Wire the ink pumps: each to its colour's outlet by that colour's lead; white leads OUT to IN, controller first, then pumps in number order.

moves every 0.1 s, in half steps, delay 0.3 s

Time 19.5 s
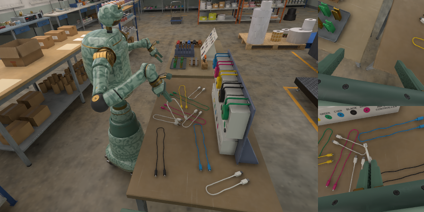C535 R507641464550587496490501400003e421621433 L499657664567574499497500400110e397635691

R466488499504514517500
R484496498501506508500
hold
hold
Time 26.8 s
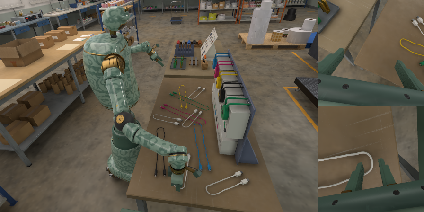C535 R514696367504600499479500402032e453632409 L500657642567574507510500400110e395635656

R500468500e499492496
R500488500
R500498500
hold
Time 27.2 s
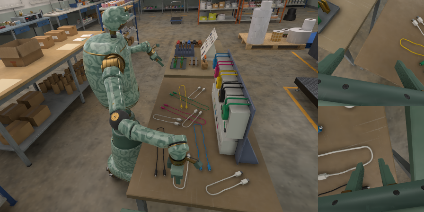C535 R514682367504600499479499402032e450626405 L500657642567574507510500400110e395635656

hold
R501498508500502500500
R503500523
R509500552500504502500
R515502581500508502500
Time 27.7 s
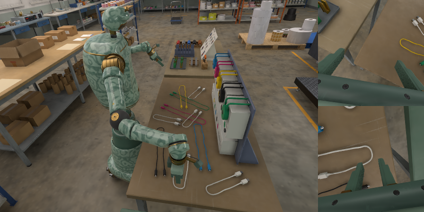C535 R514682367504600499479500402032e450626405 L500657642567574507510500400110e395635656

R518502601502510500500
R518502614502512500500
R518502616502512502500e499512506
R520502618502512502500
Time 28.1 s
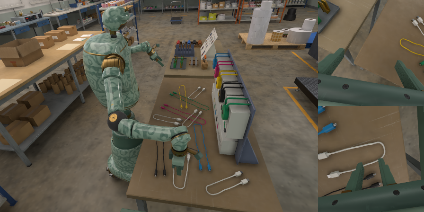C535 R516682380503600498474499403032e447628405 L500657642567574507510500400110e395635656

R522502616502512500500
R520502618502512500500
R520502618502512500500e532518517
R522502618502512500500e539524524
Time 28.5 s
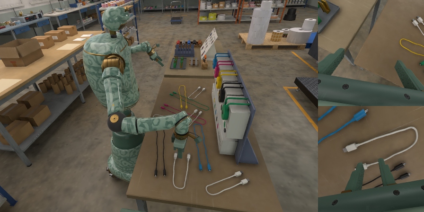C535 R520682404502600498466499406032e446630406 L500657642567574507510500400110e395635656

R522502618502510500500e546526529
R520500618502510500500e550526533
R520500618502512500500e553528540
R520502616502512500500e556526546
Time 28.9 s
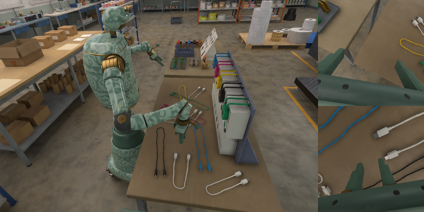C535 R524683428501600499458499409032e453633409 L500657642567574507510500400110e395635656

R520502616502512500500e557526552
R519506610502510500500e555524554
R515518591502508500500e541528552
R511534564502506500500
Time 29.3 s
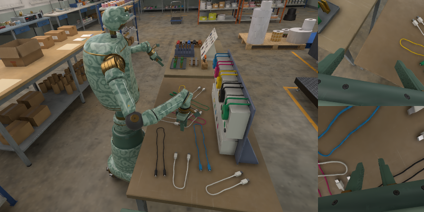C535 R528683453500600499451499413032e464638417 L500657642566574507510500400110e395635656

R505548533
R501554510500502500500
R498542502
R498524500
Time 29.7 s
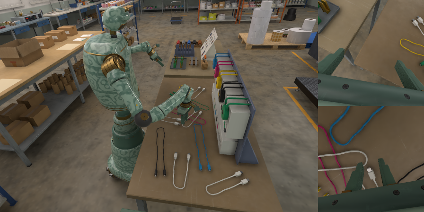C535 R531688470500600500446500416032e472644428 L500658642566574507510500400110e395635656

R500508500
hold
hold
hold
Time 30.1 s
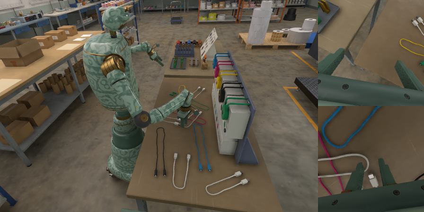C535 R531696470500600500446500416032e471648431 L500657642567574507510500400110e395635656

hold
R503502505
R507506509500502500500
R510506514500504500500
R509506511500504500500
R505504509
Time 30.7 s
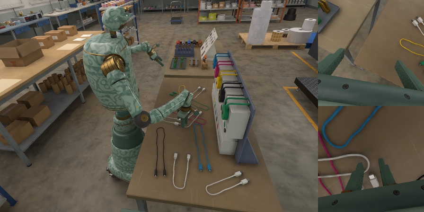C535 R532696471500600500446500416032e471648432 L500657642567574507510500400110e395635656

R502502502500502500500
hold
hold
hold
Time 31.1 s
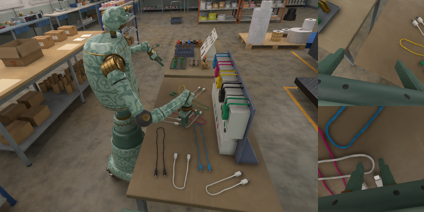C535 R533698473499600500444500417032e472649434 L500657642567574507510500400110e395635656

R498504500
R498508500500500498500
R500510500
R500508500
R500510500
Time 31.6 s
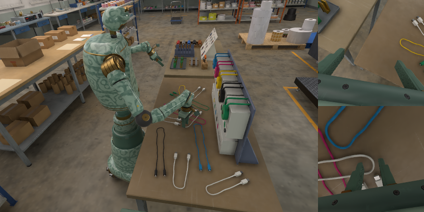C535 R533698473499600500443500418032e472649435 L500657642567574507510500400110e395635656

R500510500
R498508500
R498508500
R500500500
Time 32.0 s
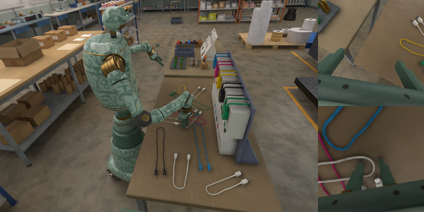C535 R533700473500600500443500418032e471650435 L500657642567574507510500400110e395635656

hold
hold
hold
R498500500
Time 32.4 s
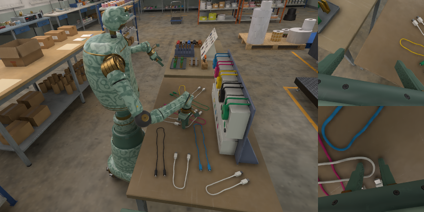C535 R533701473500600500443500418032e471651435 L500657642567574507510500400110e395635656

hold
R498500500500500500468
R500498500
hold
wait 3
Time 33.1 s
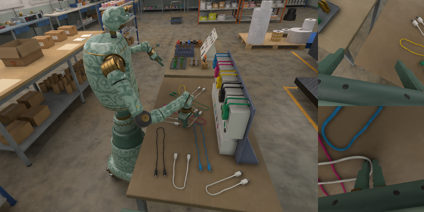C535 R533701473500600500443500418003e471651435 L500657642567574507510500400110e395635656

R502494502
R505486505
R510470514
R517454521
R520440527
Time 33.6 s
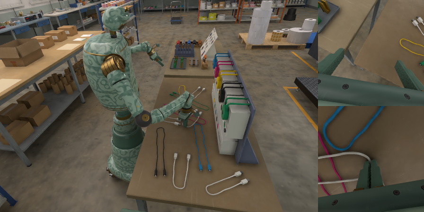C535 R534700473500600500443500418003e472650435 L500657642567574507510500400110e395635656

R524436532
R531434539
R540434548
R550436562
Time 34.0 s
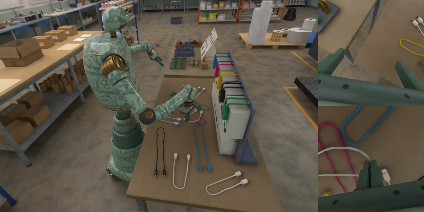C535 R537690478500600500443500418003e477647436 L500657642567574507510500400110e395635656

R557436571
R558436575500500498500e562460573
R560436575e557458581
R558436575e553450584
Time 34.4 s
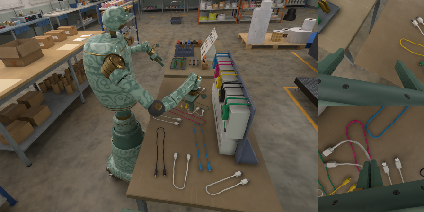C535 R546677489500600500443500418003e489640443 L500657642567574507510500400110e395635656

R557434571e547442583
R545428557e539436564
R531424541500502498500e533428537
R519416521e527422510
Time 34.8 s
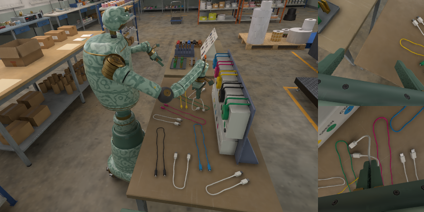C535 R558663505500600500444500417003e502630460 L500657642567574507510500400110e395635656

R511412510e519420495
R504414503e516420490
R502420502e511428495
R500440500
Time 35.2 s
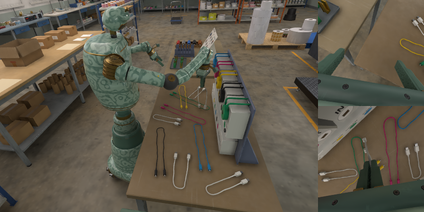C535 R564647513501600500443500418003e509615469 L500658642567574507510500400110e395635656

R500466500
R500486498
hold
hold
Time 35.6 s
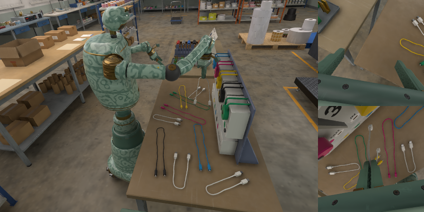C535 R564632513501600500443500418003e512601468 L500658642567574507510500400110e395635656

hold
hold
hold
B500500503
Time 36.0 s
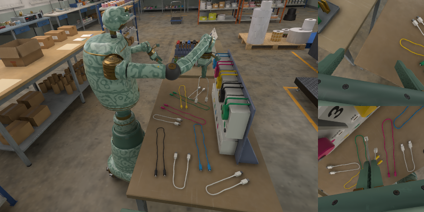C535 R564632513500600500443500418003e512599468 L500657642567574507510500400110e395635656

B500500510
B500500522
B500500534
B500500545
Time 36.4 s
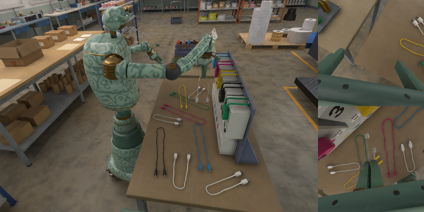C535 R565632514500600500444500417003e512599468 L500657643566574507510500401110e395635656

B500501554
B500501563
B500500570
B500500576
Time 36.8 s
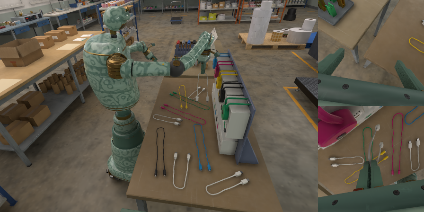C535 R566632530500600500453500412003e517600477 L488657651565574514521500402110e384635653

B499501580
B499501581
B500500581
B500500580
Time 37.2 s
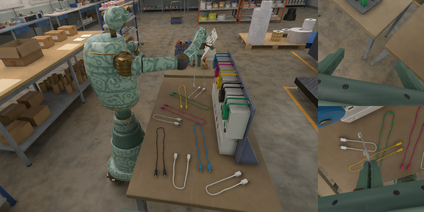C535 R563632561500600500472500404003e526599498 L462657663561574527541500409110e361635645

B500501575
B500501569
B500500562
B500500554
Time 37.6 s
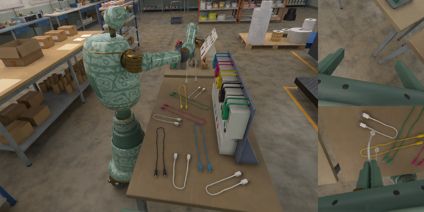C535 R553632594500600500495500400003e531599525 L430657670553574541561500420110e336635629

R500500498502500500500 B500500544
B500500533
B500500521
R500498498 B500501510
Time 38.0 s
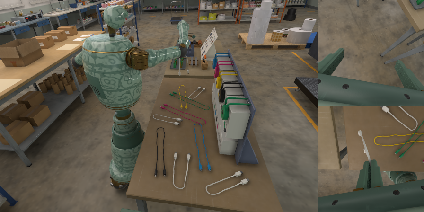C535 R540632617500600500513500401003e531599547 L406657671545574549574500432110e320635612

hold
hold
hold
hold
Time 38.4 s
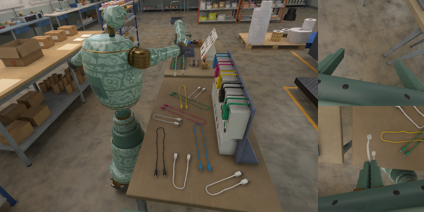C535 R535632624500600501518501402003e530600555 L398657670542574552577500436110e315635605

hold
hold
hold
hold
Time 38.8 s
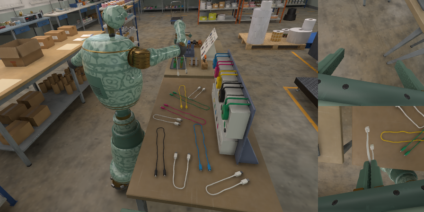C535 R535632624500600501518501402003e530600555 L399657670542574552577500436110e315635606

R506500497500496498500
R517502494500488498500e505498493
R540508489501472494500e510502487
R565514483503456492500
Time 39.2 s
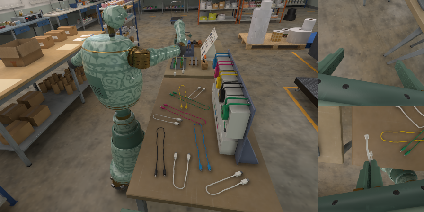C535 R535632624500600501518501402003e530600555 L399657670542574552577500436110e315635606

R582520479503444490500
R590520478506438489500
R590520480508436487500
R590520480508434489500
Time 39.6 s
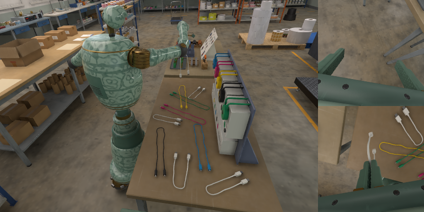C535 R545634621504600503541501409003e532601552 L398658670542574552577500436110e315635606

R590518478510434489500
R588520480511436491500
R586522480511438491500
R575526482511442493500
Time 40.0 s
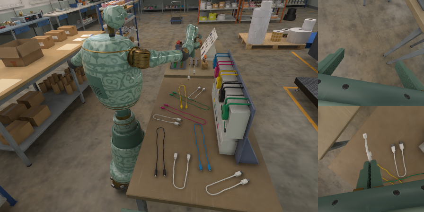C535 R564638618508599511577501437003e534607548 L399657670542574552577500436110e315635606

R544534490506456497500
R508544497500472500500
R467544503494486499500
R438538507492494501500
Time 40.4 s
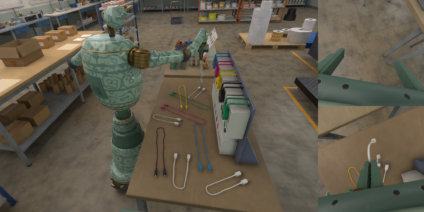C535 R581644614505597522597501475003e536607544 L399657670542574552577500436110e315635606

R422528511494500501500
R415522514496500501500
R413518514496500501500
R413516514494500503500
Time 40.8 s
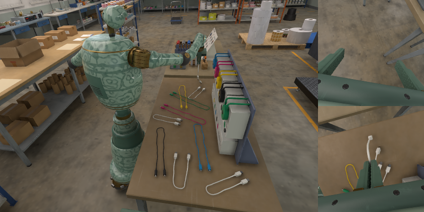C535 R573652615504598519599499484003e535612543 L399657670542574552577500436110e315635606

R415520514494500503500e483530508
R415528512494500503500e481532509
R424540511
R432550511496500501500
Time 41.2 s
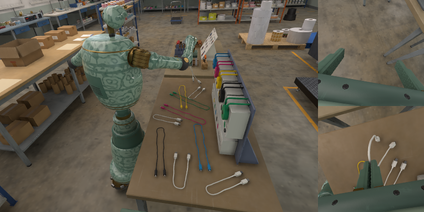C535 R556656618503599516599499484003e534620542 L399657670542574552577500436110e315635606

R436558509494500501500
R438560509494500501500
R442558508494500501500
R447556507
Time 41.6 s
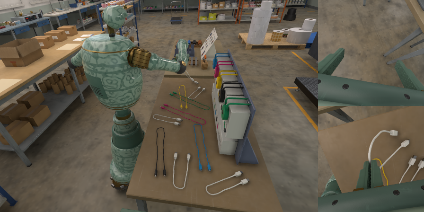C535 R540665620502599512599500484003e529627543 L399657670542574552577500436110e315635606

R451554505498500502500
R453552505498500502500
R452550507
R452550507498500500500
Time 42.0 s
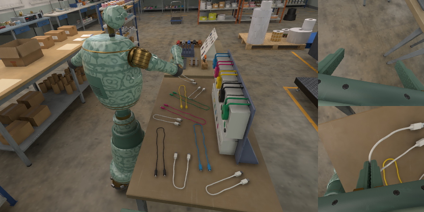C535 R528678621502600508599500484003e524633545 L399657670542574552577500436110e315635606

R455550506496500499500
R455550506
R457546506498500500500
R461540505
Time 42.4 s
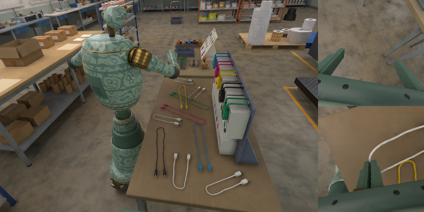C535 R518689623501600506599500483003e518639547 L399657670542574552577500436110e315635606

R473528504
R486514502
R494506499500500502500
hold
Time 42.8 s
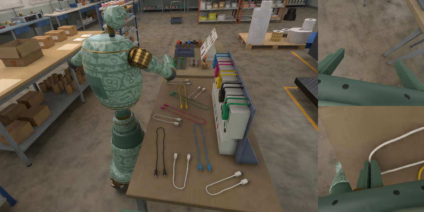C535 R510698624501600504599499483003e512642549 L399657670542574552577500436110e315635606

hold
R500498500
hold
hold
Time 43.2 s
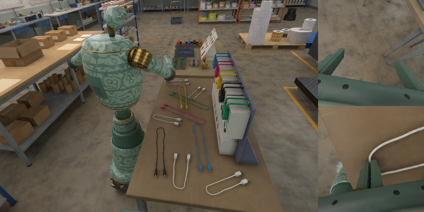C535 R509699624500600504599500483003e511643549 L399657670542574552577500436110e315635606

hold
R500498500
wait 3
R500498498500500500529
hold
hold
R498500500
R498494500
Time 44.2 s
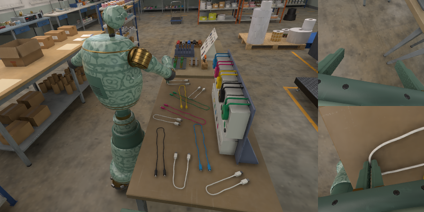C535 R509699624500600504599500483017e511643550 L399657670542574552577500436110e315635606

R500480500
R500454500
R500424500
R500418502
